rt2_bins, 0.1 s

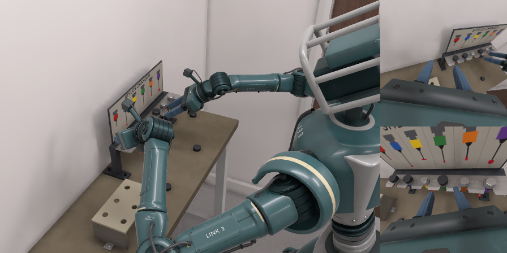R 640 -45 152, 69 43 -58, 53 -85 0, 47. L 540 246 260, 79 -23 -57, -27 -96 0, 48. Base. Camera -194 880 982, 51 -63 -59, -78 -63 1

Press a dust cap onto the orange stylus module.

0 116 121 117 126 128 135 145 128 128 128 128 128 128 143 128 128 128
